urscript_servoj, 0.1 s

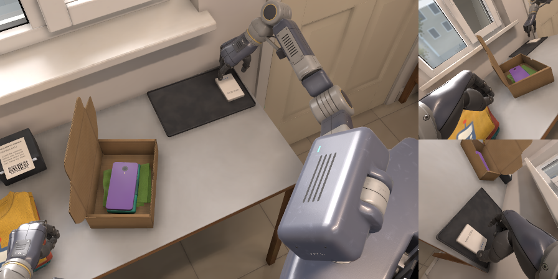R joints 59 70 -41 47 78 -95 -86, 544 -484 85, 16 -7 -98, 47 88 2, 44, tips 15 7 125, 15 87 126, 6 44 74, -10 40 66, -22 39 60. L joints 59 65 -62 80 103 -67 -41, 566 222 148, 16 -40 -90, -59 70 -41, 0, tips 15 -43 124, 21 -53 126, 4 -52 125, -13 -51 122, -28 -53 110. Torso joints 469. Base. Camera 42 340 1142, 33 -46 -83, -81 -58 0
servoj([1.0249, 1.2154, -0.7183, 0.8289, 1.3642, -1.6565, -1.5006]) # right
rq_move(139) # right
set_thumb([0.015, 0.007, 0.125]) # right
set_index([0.015, 0.087, 0.126]) # right
set_middle([0.006, 0.044, 0.074]) # right
set_ring([-0.010, 0.040, 0.066]) # right
set_little([-0.022, 0.039, 0.060]) # right
servoj([1.0304, 1.1329, -1.0742, 1.3887, 1.8062, -1.1778, -0.7229]) # left
rq_move(255) # left
set_thumb([0.015, -0.043, 0.124]) # left
set_index([0.021, -0.053, 0.126]) # left
set_middle([0.004, -0.052, 0.125]) # left
set_ring([-0.013, -0.051, 0.122]) # left
set_little([-0.028, -0.053, 0.110]) # left
set_torso([0.469])
set_base([0.000, 0.000, 0.0000])

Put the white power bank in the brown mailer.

servoj([1.0167, 1.2070, -0.7196, 0.8083, 1.3574, -1.6418, -1.5195]) # right
rq_move(138) # right
set_thumb([0.015, 0.006, 0.125]) # right
set_little([-0.021, 0.039, 0.059]) # right
set_thumb([0.015, -0.046, 0.123]) # left
set_index([0.021, -0.051, 0.125]) # left
